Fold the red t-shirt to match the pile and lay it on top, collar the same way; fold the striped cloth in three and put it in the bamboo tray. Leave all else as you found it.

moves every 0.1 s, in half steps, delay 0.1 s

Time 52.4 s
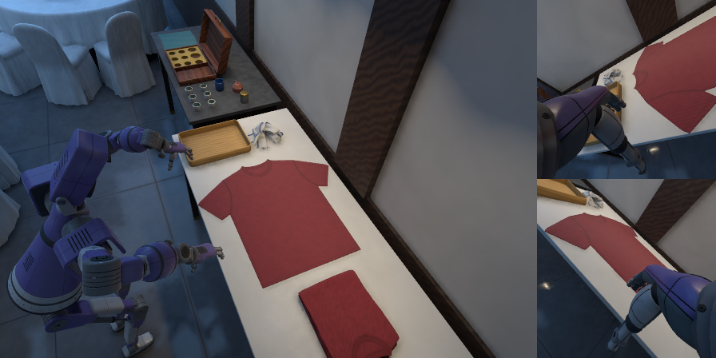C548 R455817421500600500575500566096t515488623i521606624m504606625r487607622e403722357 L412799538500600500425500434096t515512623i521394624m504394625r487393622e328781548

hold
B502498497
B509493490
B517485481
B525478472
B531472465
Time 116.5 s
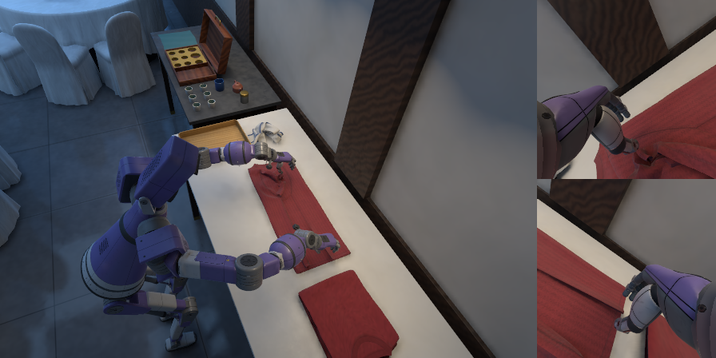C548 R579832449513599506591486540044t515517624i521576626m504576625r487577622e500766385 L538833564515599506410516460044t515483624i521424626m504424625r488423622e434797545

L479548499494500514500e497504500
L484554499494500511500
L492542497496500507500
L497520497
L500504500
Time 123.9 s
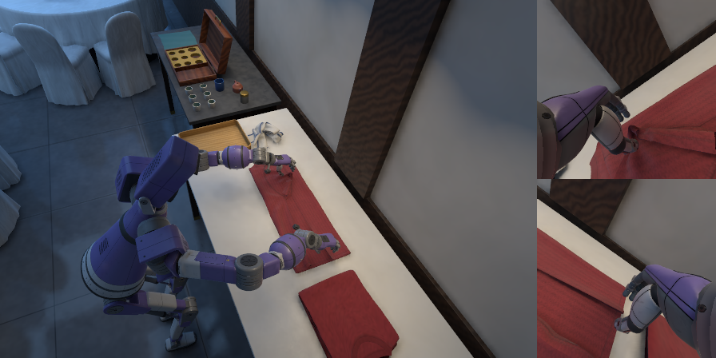C548 R579832449513599506591486540044t515517624i521576626m504576625r487577622e500766385 L540836564528595512413531462044t515483624i521423625m504423625r487423622e430802546

L472508466501500499500
L475520463501500496500
L483526466
L494532475
L507536484
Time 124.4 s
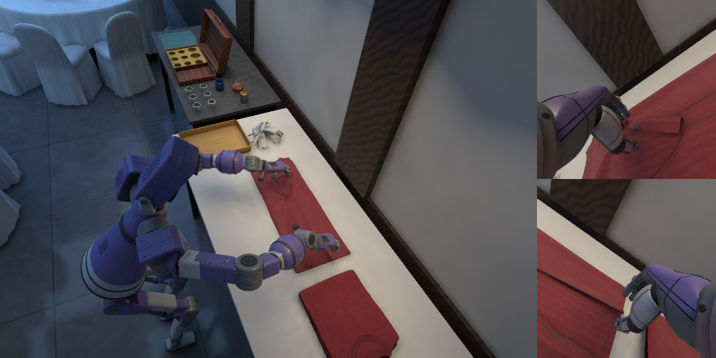C548 R579832449513599506591486540044t515517624i521576626m504576625r487577622e500767385 L535842555531594513414533462044t515483624i521423625m504423625r487423622e424808548

L526524486500500500500
L541508485
L552500485
L555500485501500499500
L558498485
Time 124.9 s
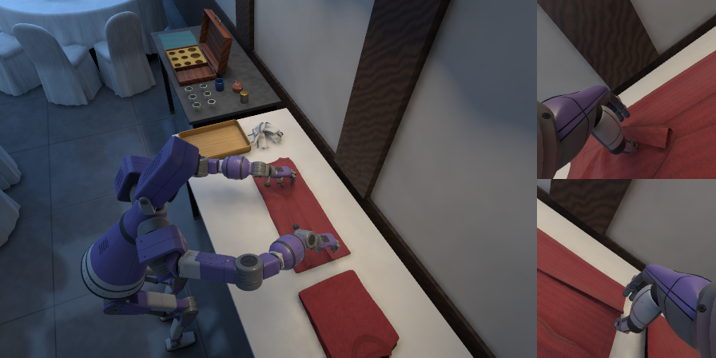C548 R579832449513599506591486540044t515517624i521576626m504576625r487577622e500767385 L546844552531594514414534463044t515483624i521423625m504423625r487423622e435807539

L555496485
L545496483501500499500
L534494480
L526488477
L520482475499500501500
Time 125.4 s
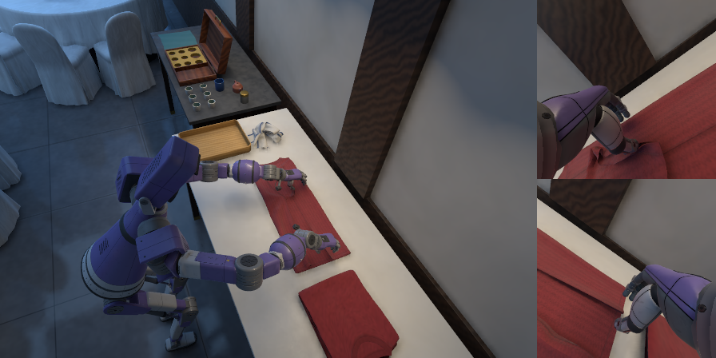C548 R579832449513599506591486540044t515517624i521576626m504576625r487577622e500767385 L558842546531594514414534463044t515483624i521423625m504423625r487423622e446803529

L514476475
L509472475499500501500
L506466475500500503500
L502464473500500503500e506482503
L497464475
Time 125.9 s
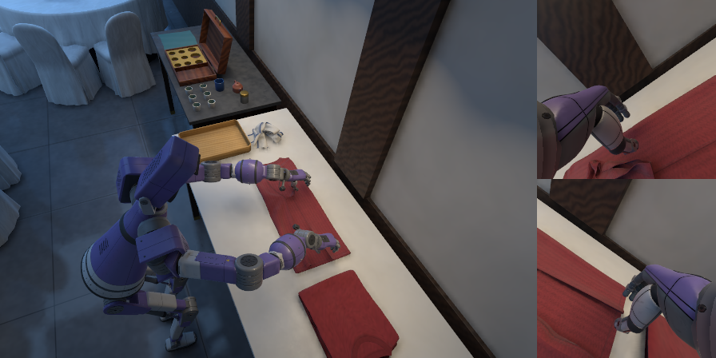C548 R579832449513599506591486540044t515517624i521576626m504576625r487577622e500767385 L560834539529595513413532462044t515483624i521423625m504423625r487423622e449799527

L493464476499500501500
L490466476497500503500
L490468476
L493482484
L497496497
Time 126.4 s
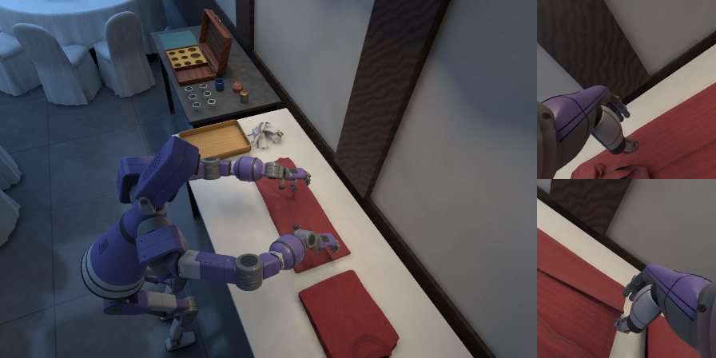C548 R579832449513599506591486540044t515517624i521576626m504576625r487577622e500767385 L558826533528595512413531462044t515483624i521423625m504423625r487423622e448797529

hold
hold
R493494499500498500500 L497498492503508503500
R486490497499494501500 L493496484506516503500
R483486497497492503500 L492496480507522501500
